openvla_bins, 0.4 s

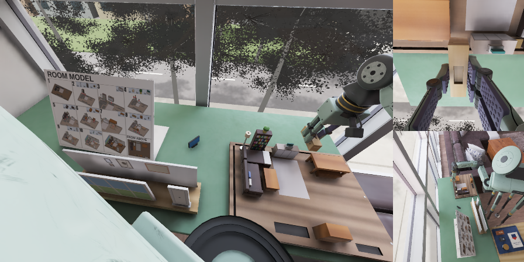R 397 16 506, 2 56 83, -99 -11 10, 24. Base. Head 34 48. Camera 514, 0 -67 -74

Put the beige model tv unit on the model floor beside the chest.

128 128 128 128 128 128 30 122 125 128 128 128
